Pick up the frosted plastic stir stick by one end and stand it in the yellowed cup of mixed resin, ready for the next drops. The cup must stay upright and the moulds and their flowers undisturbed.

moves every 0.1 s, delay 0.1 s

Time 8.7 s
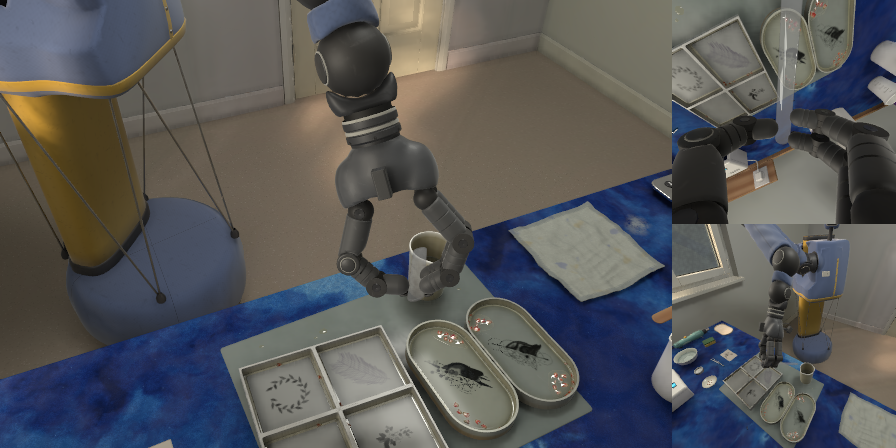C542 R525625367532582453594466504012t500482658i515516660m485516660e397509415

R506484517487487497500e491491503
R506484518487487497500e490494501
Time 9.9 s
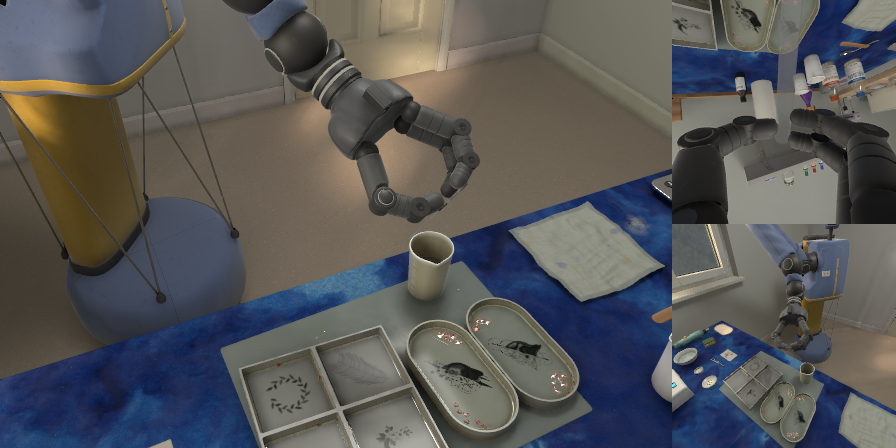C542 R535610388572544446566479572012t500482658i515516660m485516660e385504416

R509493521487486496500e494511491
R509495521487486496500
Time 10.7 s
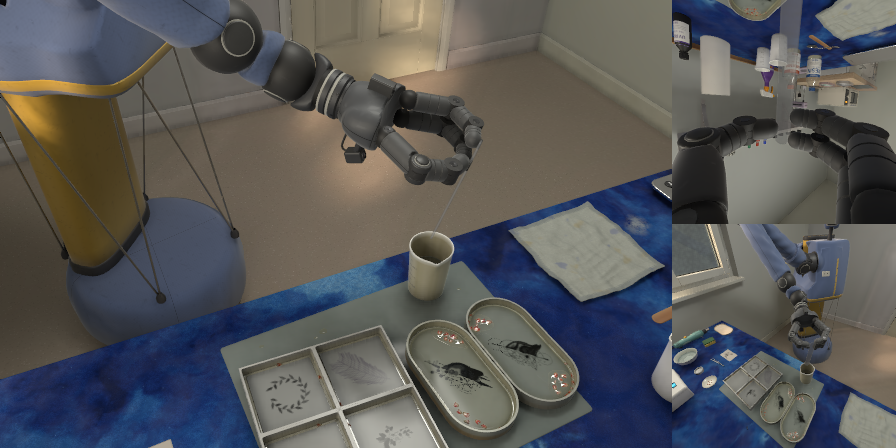C542 R543609404589524461540500592012t500482658i515516660m485516660e387509413

hold
R499498501
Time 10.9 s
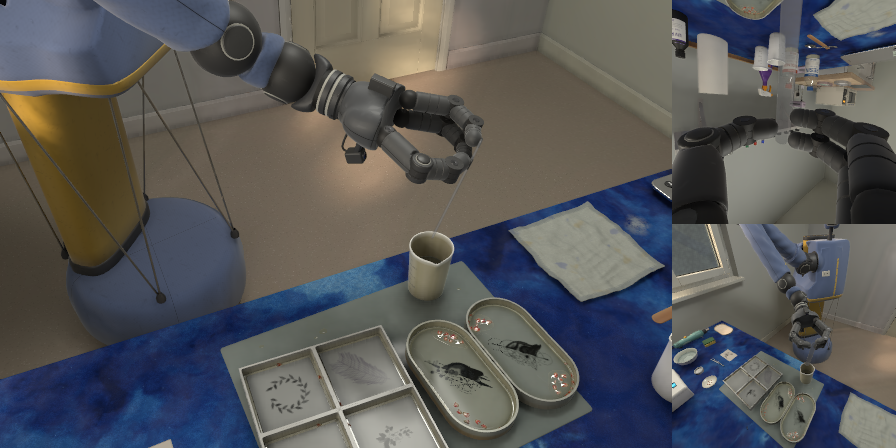C542 R543609405589523461540500592012t500482658i515516660m485516660e387509412

R499500501
R499506502499500499500
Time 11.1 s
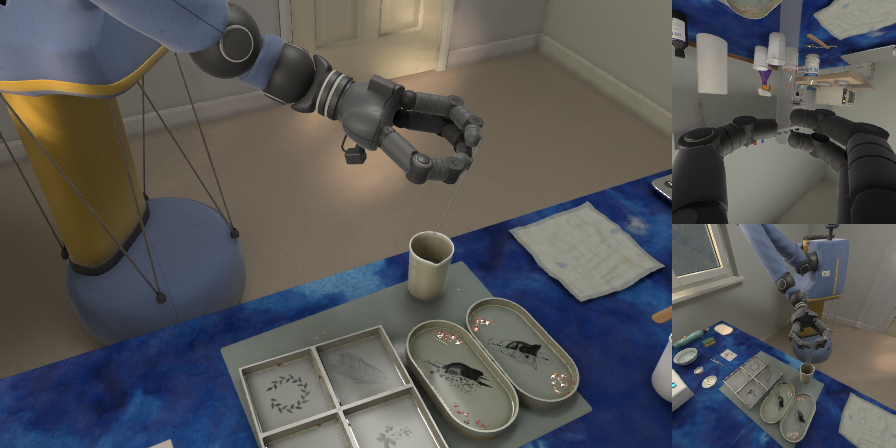C542 R543609405589523462539500592012t500482658i515516660m485516660e387509412

R498514502499500498500
R498523502499500497500e514523490
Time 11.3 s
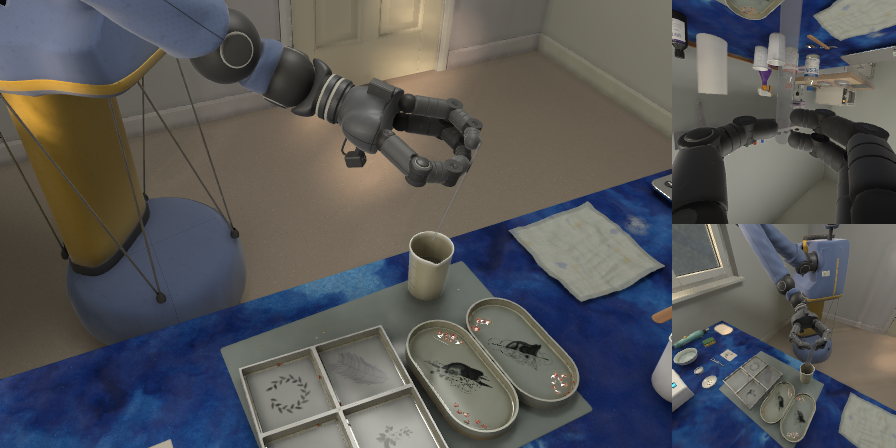C542 R543612405590522461540500592012t500482658i515516660m485516660e388512411

R498528501499500496500e519526490
R498532501498500496500e522529490
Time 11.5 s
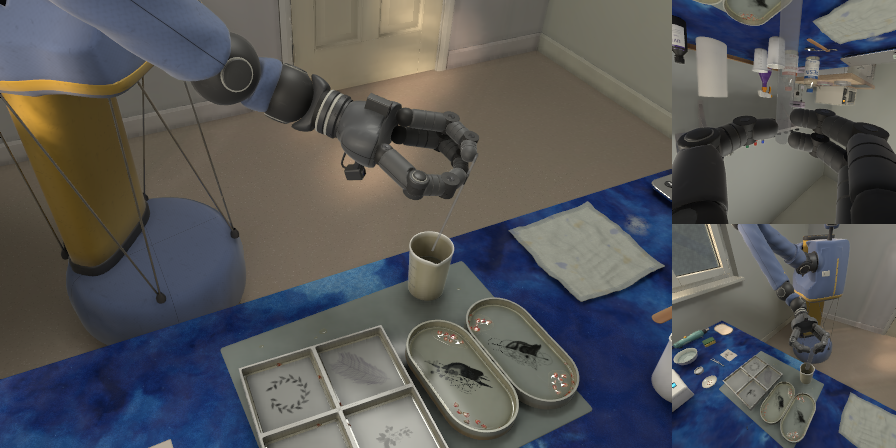C542 R543619405590519461540500592012t500482658i515516660m485516660e392517409

R497531501498499496500e523531491
R497528502498499496500e523529492
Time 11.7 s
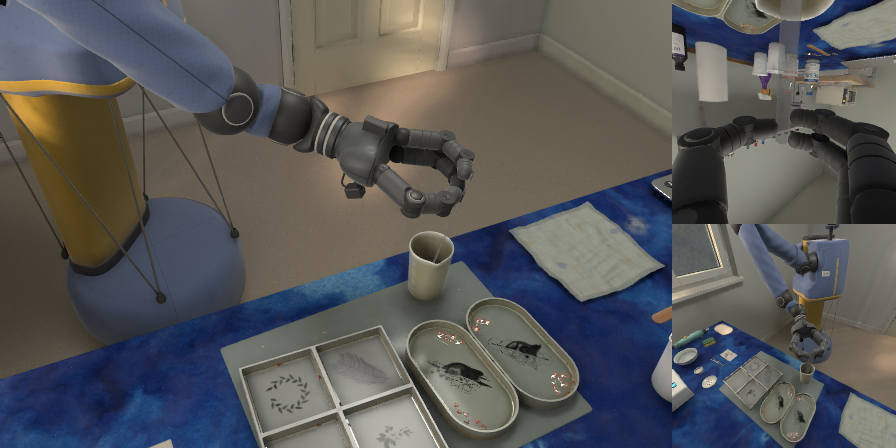C542 R543626405591516461540500592012t500482658i515516660m485516660e396522407

R498523502499500497500e521526494
R498517502499500497500e517520496
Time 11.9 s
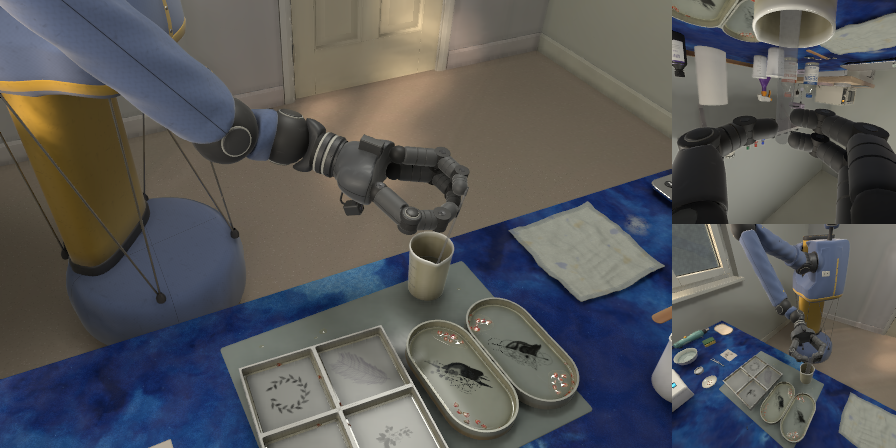C542 R542631405591514461540500592012t500482658i515516660m485516660e401527406

R498512501
R499505501
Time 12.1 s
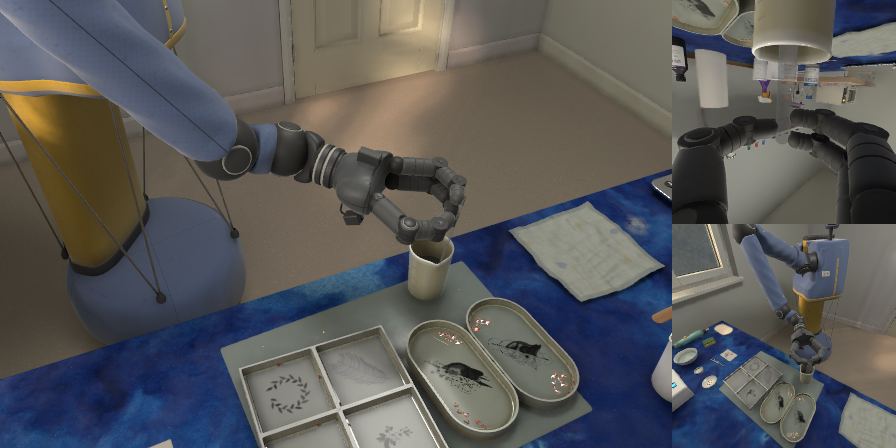C542 R542634405591513461539500592012t500482658i515516660m485516660e403530406

hold
hold
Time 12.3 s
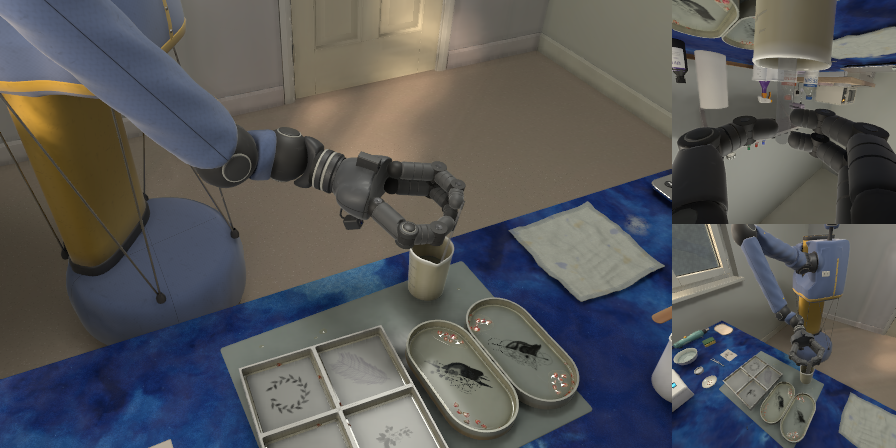C542 R542635405591512461539500592012t500482658i515516660m485516660e403530406

R499498502i500498499m500498499
R498498502t500501500i500499500m500499500
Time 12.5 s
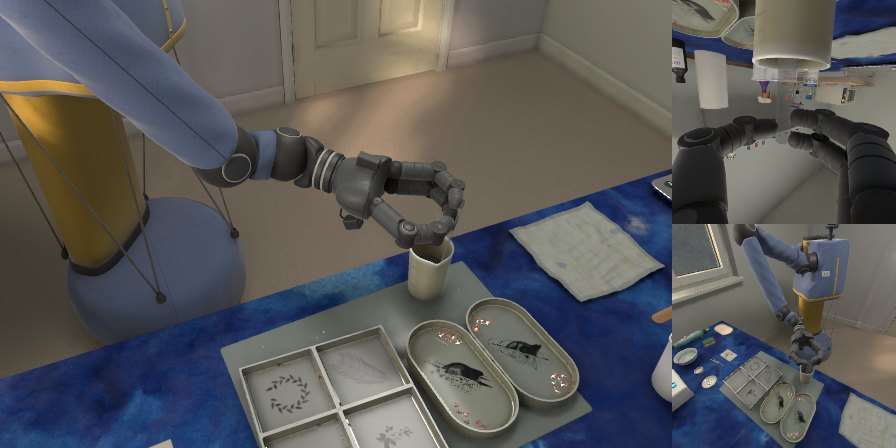C542 R542635405591512461539500592012t500482658i515516660m485516660e403530406

R497498502t500499500i500501500m500501500
R495498503t500497500i500502500m500502500
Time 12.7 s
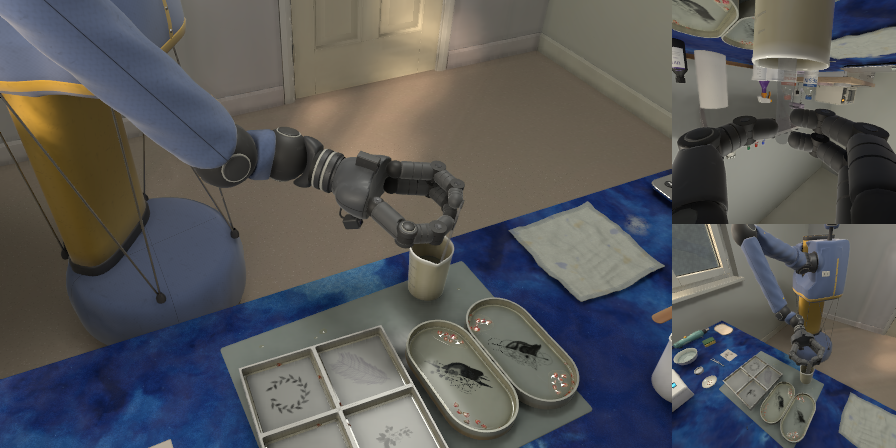C542 R542635405591512461539500592012t500482659i515516660m485516660e403530406

R491496505t500496500i500504500m500504500
R485493508t500489500i500512500m500511500
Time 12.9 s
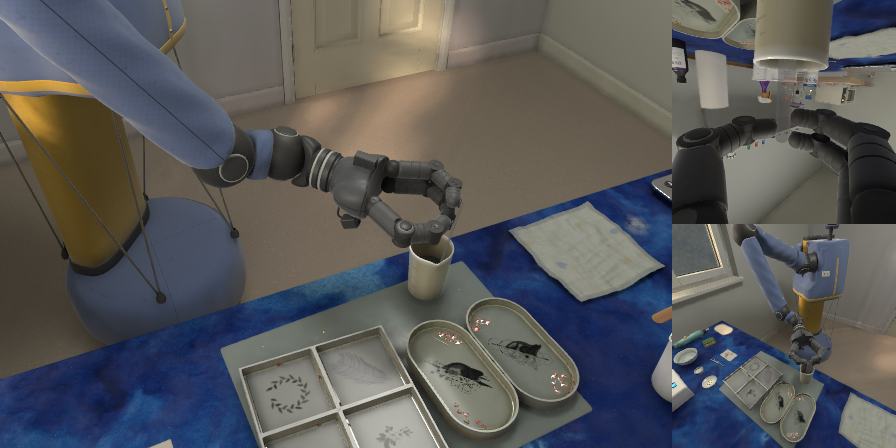C542 R540635406591513461539500592016t500479659i515518660m485518660e402530405

R478489511t500485500i500517500m500517500e485496497
R473484512m500514500e480493497
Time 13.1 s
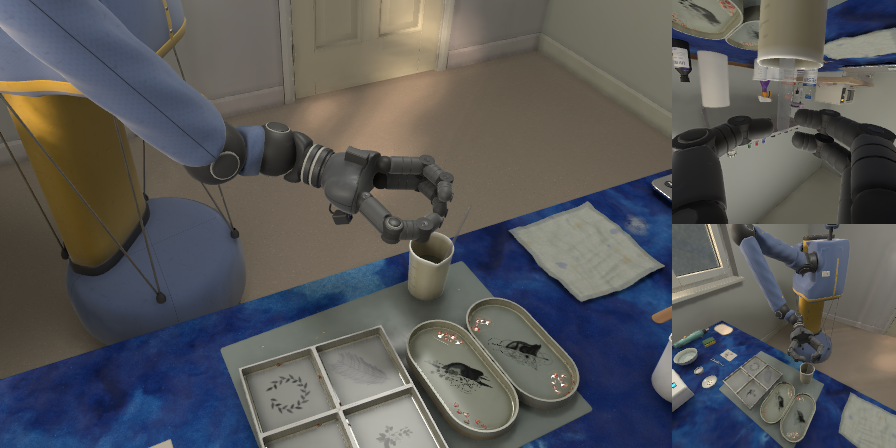C542 R536633408591513461539500592033t500471659i515527660m485526660e398529405

R472480513e474492496
R475479511e474492497
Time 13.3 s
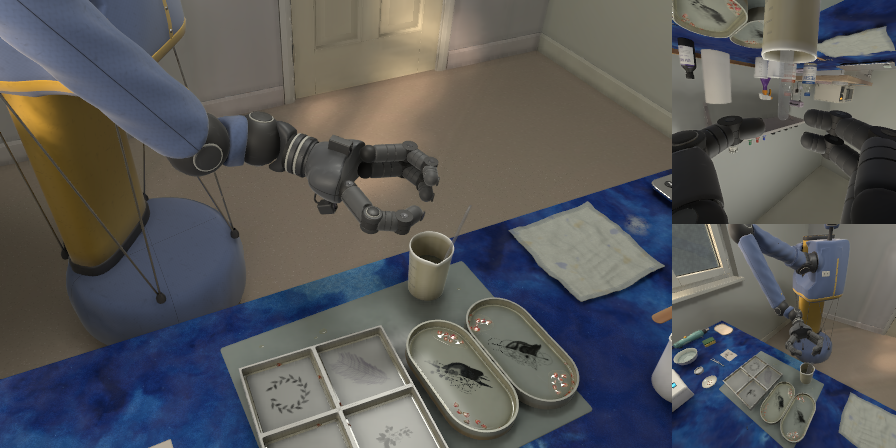C542 R529629410591513461539500592046t500465658i515534660m485534660e392527404

R485486507t500499501
Rt500499500
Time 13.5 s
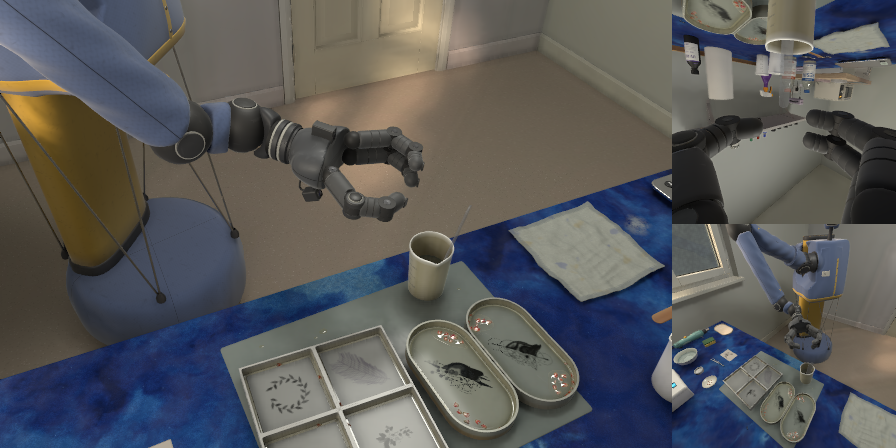C542 R526625412591512461539500592048t500464659i515535660m485534660e388525404

R500499501
R500499501
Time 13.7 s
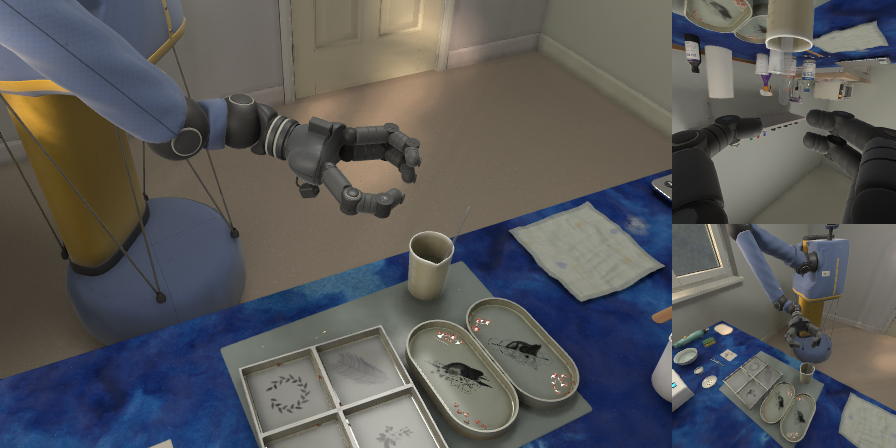C542 R526626412591513461539500592048t500464659i515535660m485535660e388525404

hold
Rt500501500
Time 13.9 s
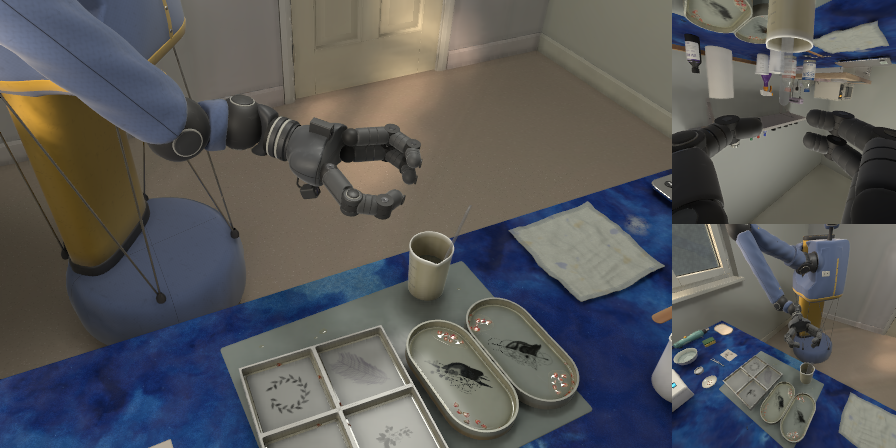C542 R526626412591513461539500592049t500463659i515535660m485535660e388525404

hold
hold
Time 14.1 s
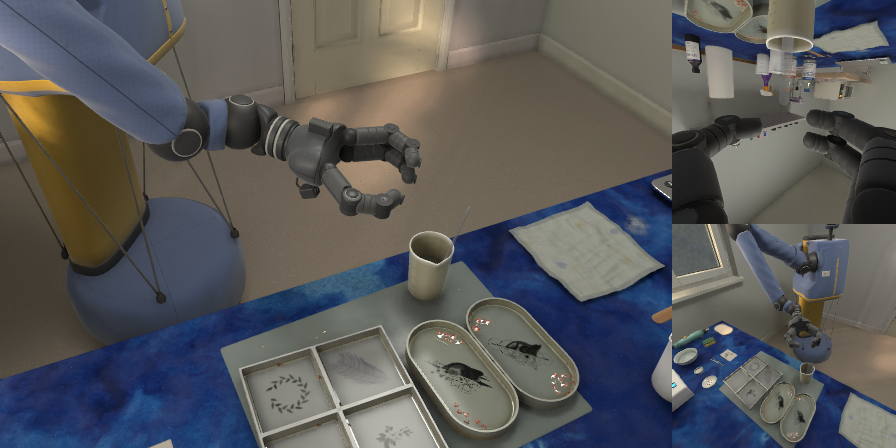C542 R526626412591512461539500592048t500464659i515535660m485535660e388525404

hold
hold
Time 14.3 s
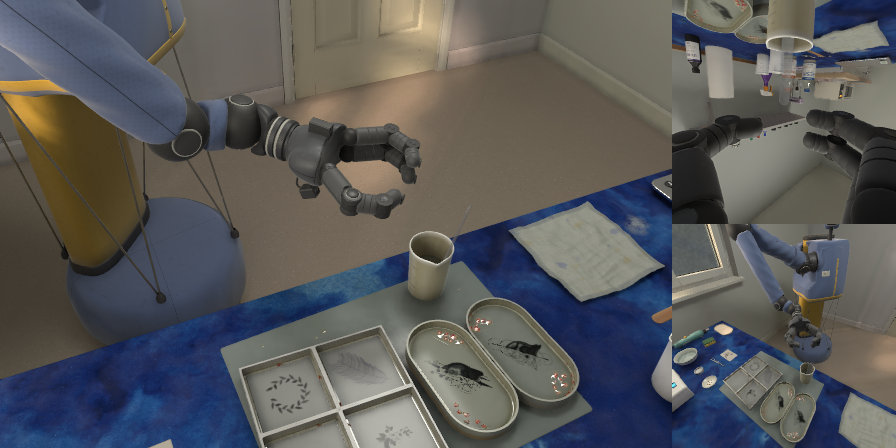C542 R526626412591512461539500592048t500464659i515535660m485535660e388525404

R499498502
hold
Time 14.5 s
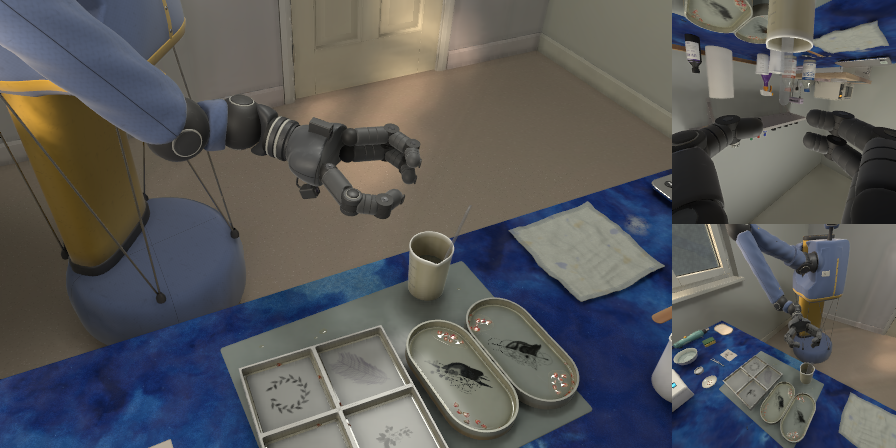C542 R526626412591512461539500592048t500464659i515535660m485535660e388525404

hold
hold
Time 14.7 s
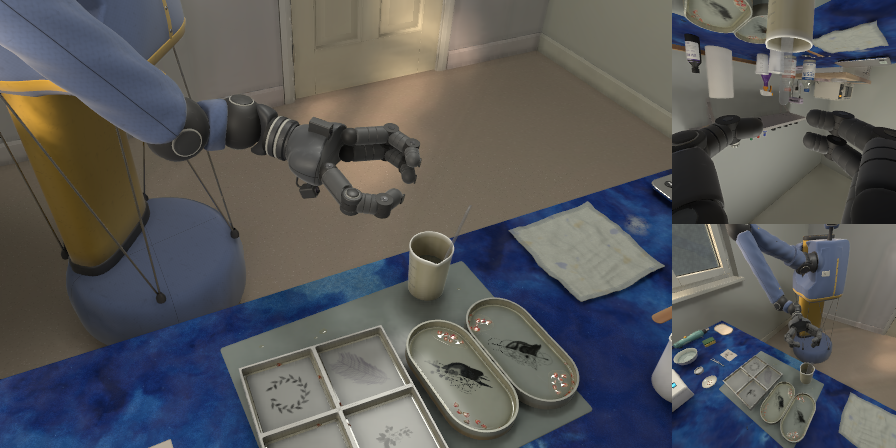C542 R526626412591512461539500592048t500464659i515535660m485535660e388525404

hold
hold
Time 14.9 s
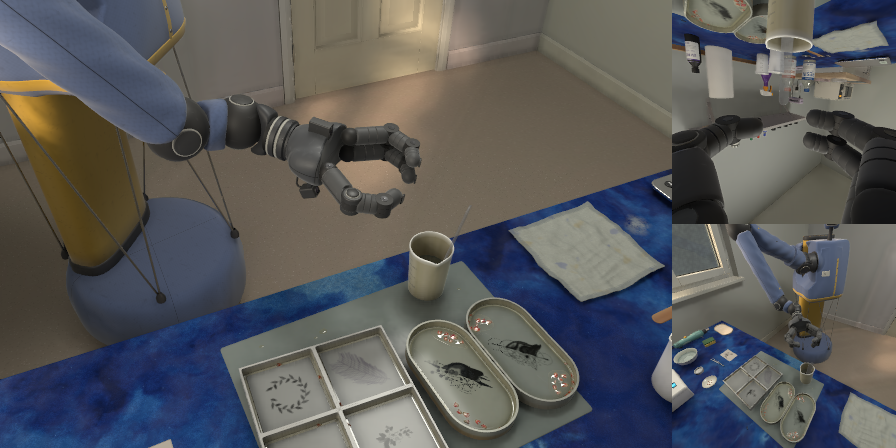C542 R526626412591512461539500592048t500464659i515535660m485535660e388525404

hold
hold
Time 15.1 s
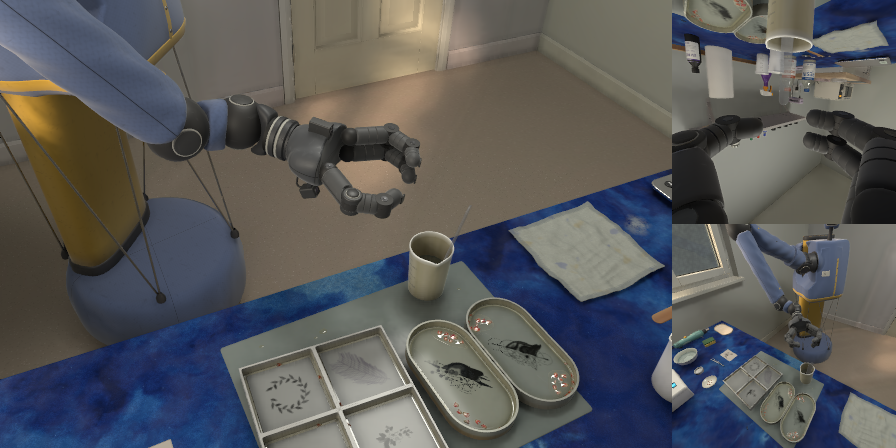C542 R526626412591512461539500592048t500464659i515535660m485535660e388525404

done
